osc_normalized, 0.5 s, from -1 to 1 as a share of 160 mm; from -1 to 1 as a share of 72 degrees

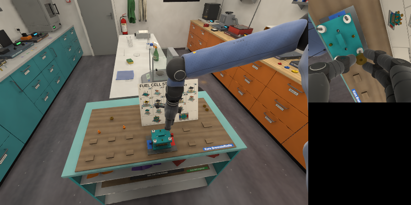R 603 -124 163, 5 1 -100, 94 -32 4, 13, tips 0 -19 176, 15 17 178, -15 17 178. Base. Head -4 42. Camera 141 -11 760, 74 -4 -67, -6 -100 0

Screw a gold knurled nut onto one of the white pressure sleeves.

[0.008, 0.038, -0.042, 0.000, 0.000, 0.000, 1.00, 0.000, 0.000, 0.000, 0.000, 0.000, 0.000, 0.000, 0.000, 0.000, 0.000, 0.000, 0.000, 0.000, 0.000]
